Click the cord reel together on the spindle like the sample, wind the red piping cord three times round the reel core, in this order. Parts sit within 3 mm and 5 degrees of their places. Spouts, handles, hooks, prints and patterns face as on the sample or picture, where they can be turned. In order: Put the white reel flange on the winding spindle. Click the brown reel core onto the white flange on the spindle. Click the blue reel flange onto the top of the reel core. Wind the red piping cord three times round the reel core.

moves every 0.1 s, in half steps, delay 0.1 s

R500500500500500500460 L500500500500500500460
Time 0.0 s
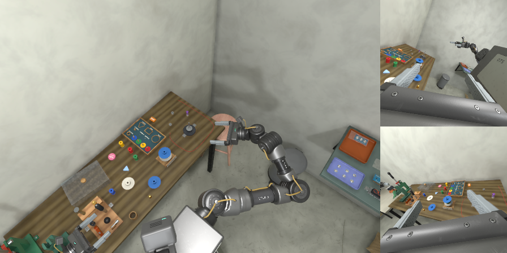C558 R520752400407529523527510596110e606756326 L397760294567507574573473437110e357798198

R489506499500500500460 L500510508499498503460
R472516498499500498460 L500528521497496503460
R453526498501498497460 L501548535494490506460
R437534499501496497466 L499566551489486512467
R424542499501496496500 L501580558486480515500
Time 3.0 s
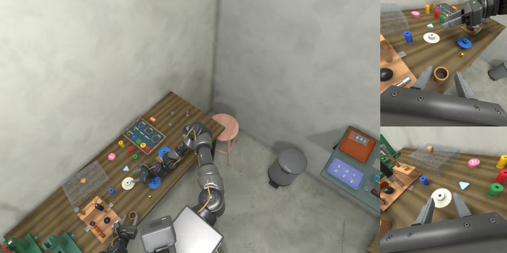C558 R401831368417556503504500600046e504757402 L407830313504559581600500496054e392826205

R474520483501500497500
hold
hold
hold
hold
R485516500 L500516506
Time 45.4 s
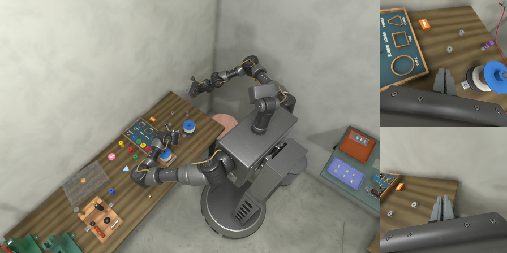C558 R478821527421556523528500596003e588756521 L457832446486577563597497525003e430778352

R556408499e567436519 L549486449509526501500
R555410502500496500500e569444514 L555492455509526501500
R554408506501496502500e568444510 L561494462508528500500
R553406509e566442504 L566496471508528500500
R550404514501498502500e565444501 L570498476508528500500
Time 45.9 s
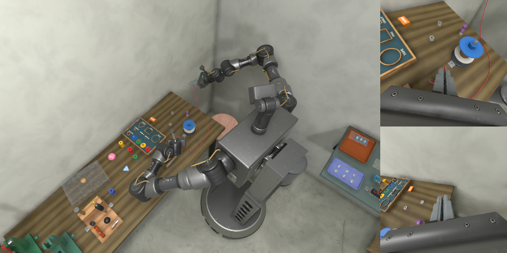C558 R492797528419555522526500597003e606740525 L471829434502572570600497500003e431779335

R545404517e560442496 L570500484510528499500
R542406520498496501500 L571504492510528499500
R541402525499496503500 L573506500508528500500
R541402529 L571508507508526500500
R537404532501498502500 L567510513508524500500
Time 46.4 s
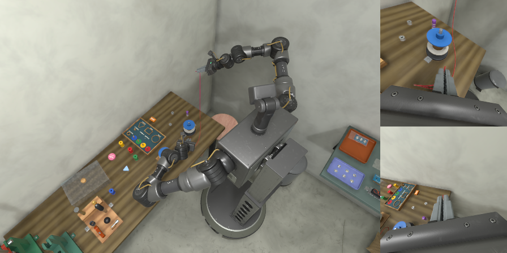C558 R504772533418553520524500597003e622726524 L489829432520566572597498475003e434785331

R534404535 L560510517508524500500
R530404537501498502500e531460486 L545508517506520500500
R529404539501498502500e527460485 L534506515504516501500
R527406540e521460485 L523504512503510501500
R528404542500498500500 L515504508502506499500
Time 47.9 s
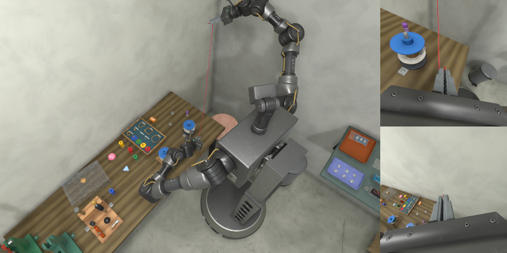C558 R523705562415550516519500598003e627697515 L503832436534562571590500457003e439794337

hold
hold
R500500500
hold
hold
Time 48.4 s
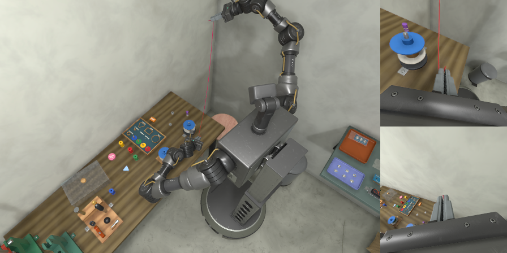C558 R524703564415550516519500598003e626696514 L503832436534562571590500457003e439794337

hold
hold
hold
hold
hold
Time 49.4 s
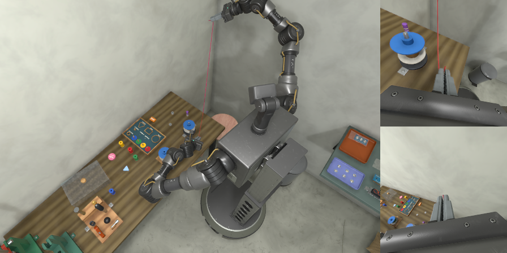C558 R524703564415550516519500598003e626696514 L503832436534562571590500457003e439794337

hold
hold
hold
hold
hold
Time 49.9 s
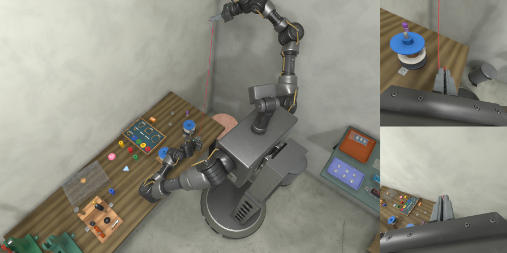C558 R524703564415550516519500598003e626696514 L503832436534562571590500457003e439794337

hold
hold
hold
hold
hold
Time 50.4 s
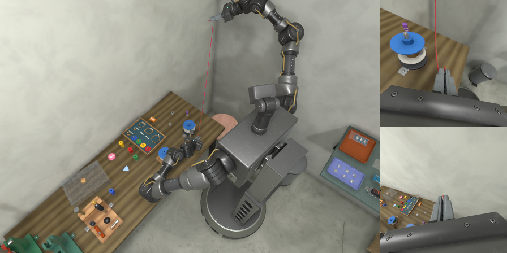C558 R524703564415550516519500598003e626696514 L503832436534562571590500457003e439794337

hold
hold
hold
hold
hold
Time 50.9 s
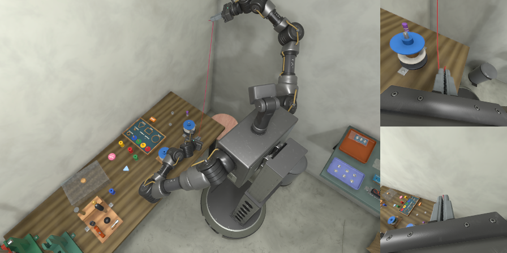C558 R524703564415550516519500598003e626696514 L503832436534562571590500457003e439794337

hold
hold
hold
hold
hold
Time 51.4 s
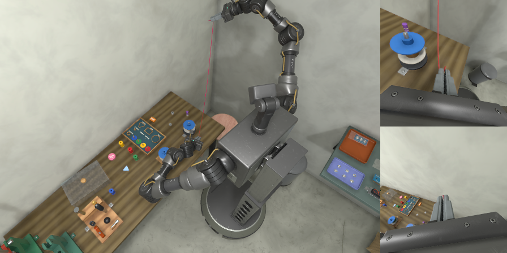C558 R524703564415550516519500598003e626696514 L503832436534562571590500457003e439794337

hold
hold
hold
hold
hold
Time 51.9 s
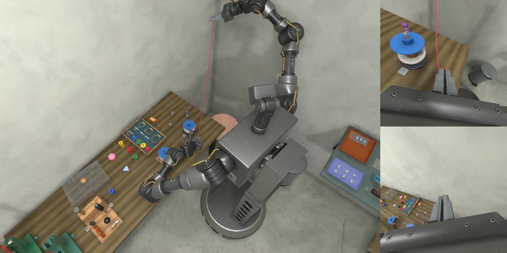C558 R524703564415550516519500598003e626696514 L503832436534562571590500457003e439794337

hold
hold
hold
L483500505
L464500511
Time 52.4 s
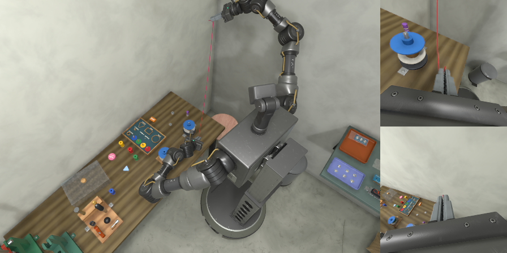C558 R524703564415550516519500598003e626696514 L503832437534562571590500456003e439794337

R497500499499500498500 L444500515
R497502499 L435498518e480466496
R497506497500498500500 L422498520
R499512496 L411498524
R496522495500498500500 L408494535
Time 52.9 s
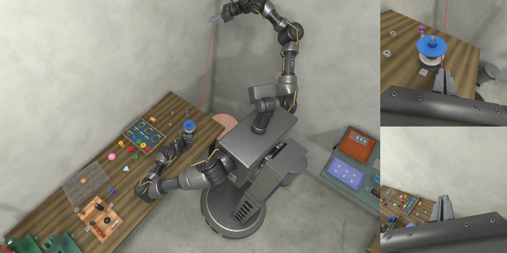C558 R523704563415550516518500598003e626696514 L487832441534562571590500456003e435787336

R494530494500496500500 L411486551
R489538493 L426478571
R490540495499496498500 L449474585
R489538493499496498500 L480470596
R489538493500496500500 L506468599
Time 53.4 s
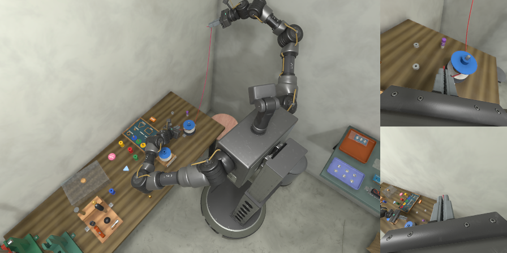C558 R521713562415551513515500599003e627700516 L468827458535561571590499456003e431781346

R487538492500496500500e504514505 L535472592
R487540492500496500500 L559476582
R484538490500494500500 L582484562
R485536492 L596492539
R482534491500496500500 L605498509
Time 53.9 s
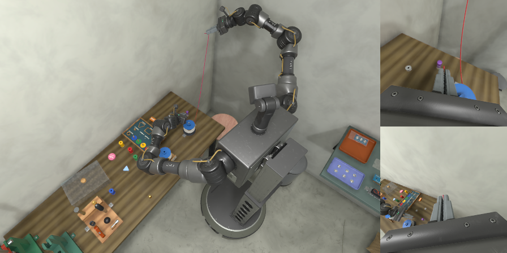C558 R517723560415551510511500599003e628705518 L482821479535562571590500456003e436781370

R482530491499496498500 L600500479
R481530491501494497500 L591500448
R478530490 L573500425
R478532490500496500500 L544500407
R481532491500496500500 L516500397
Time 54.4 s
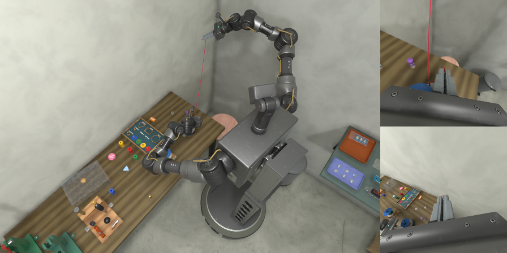C558 R512732558415552507508500600003e625708520 L505821468534562571590500457003e440787373

R481530491500496500500 L485500398
R478532490500496500500 L456500407
R476530491500496500500 L430500425e466466393
R477532493499496498500 L410500448
R479532492499496498500 L399500479
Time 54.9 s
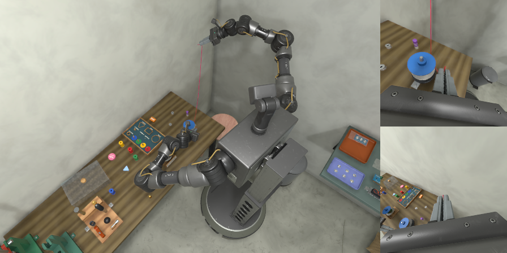C558 R507740556415552504504500600003e621712521 L495821445534562571590500457003e434785349

R479532492500496500500 L395500508
R479532492500496500500 L406500540
R479534492500494500500 L420500567
R476532491 L444500589
R476532491499496498500 L470500599
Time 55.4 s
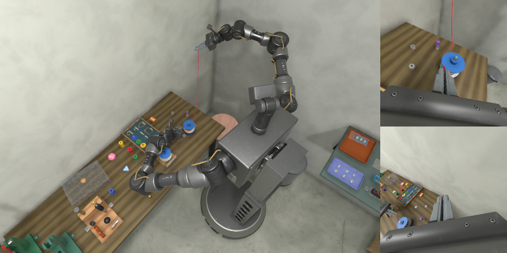C558 R501748553415553500500500600003e617716523 L471821453535561571590500456003e430778343

R477532488499496498500 L505500603
R477532486500496500500 L534500596
R477532486500496500500 L564498583
R477534486502494499500 L584498562
R477532486 L600500532
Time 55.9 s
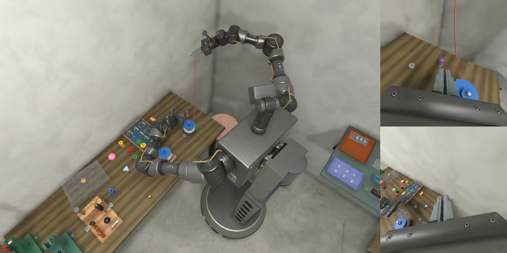C558 R494757550416554497496500600003e611720524 L478821477535562571590499456003e434780367

R476532484499496498500 L605500501
R478532484499496498500 L597498468
R476532482500496500500 L586498441
R476532482500496500500 L563500420
R475532481500496500500 L541500403
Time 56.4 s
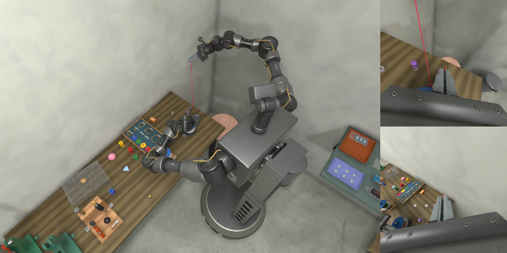C558 R488765547416554493492500600003e605724524 L503821472534562571590500457003e440786374

R477532480500496500500 L508500397
R477532480500496500500 L478500396
R478532482501496497500 L447500412
R477532480501496497500e474506498 L423500430e468462393
R477532480500496500500 L406500460
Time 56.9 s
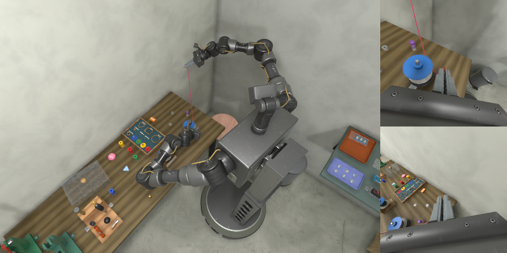C558 R482774542417555490488499599003e599729524 L499821447534561571590500457003e435787352

R479530481500496500500 L403500484
R489520491 L438500496
R497506499500498500500 L475498500
R502500499
hold
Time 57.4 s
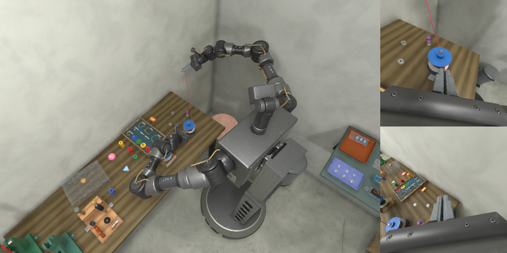C558 R478779539418555488485500599003e595731524 L482821443534561571590500456003e431779338

hold
hold
hold
R498500501
hold
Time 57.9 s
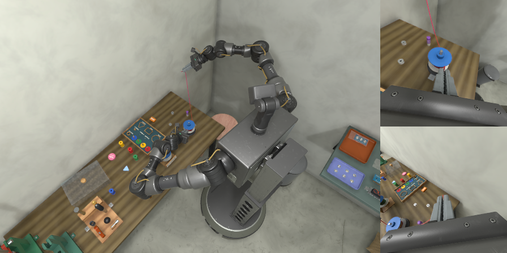C558 R478779539418555488485500599003e595731524 L483821443534562571590500457003e431779338

hold
hold
R490512488500498500500 L465500523
R479524479 L431500549
R472532477499496498500 L427500575
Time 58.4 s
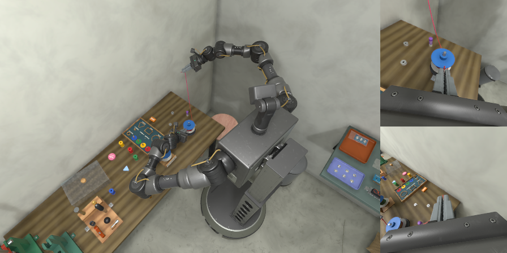C558 R477781537418555487484500599003e594731524 L478821447534561571590500457003e430779339

R473532479499496498500 L448502590
R476532476500496500500 L481500600
R480532475500496500500 L511498601
R481530472500494500500 L544498593
R481532472 L567500580
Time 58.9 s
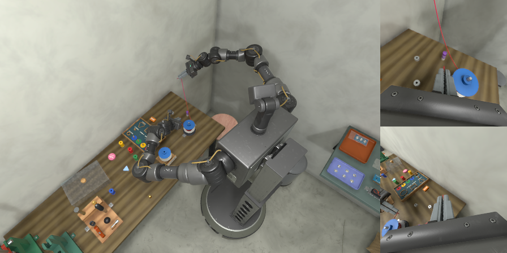C558 R470789531419556484481500598003e587736522 L472821471535562571590499456003e432779359

R480534469500496500500 L585500557501500502500
R480534469500496500500 L598500532
R484534469499496498500 L602500506
R487534466501496497500 L603504482
R489534466502496499500 L596512459
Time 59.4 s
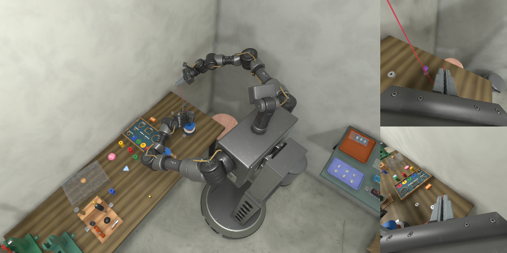C558 R465798523420557481477500597003e581741520 L495822480534562571590500456003e439783376

R490530468500496500500 L584522440
R490528469 L566528423
R493530471500498500500 L545534410
R495532472500496500500 L520534404
R497536476 L502536401
